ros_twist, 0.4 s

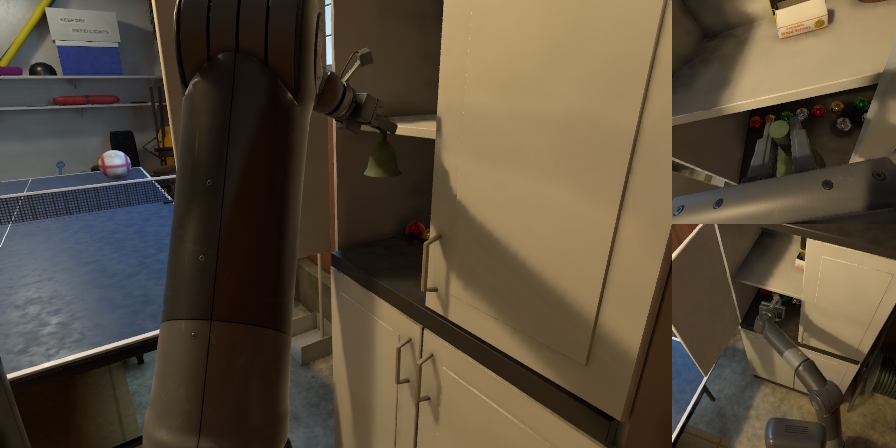R 583 459 1284, 91 7 -42, 7 -100 -1, 16. Camera 34 -214 1362, 50 80 -32, 85 -53 -2

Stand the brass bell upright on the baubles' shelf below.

twist: {linear: {x: 0.014, y: 0.017, z: -0.235}, angular: {x: 0.00, y: 0.00, z: 0.00}}
gripper: {position: 0.000}
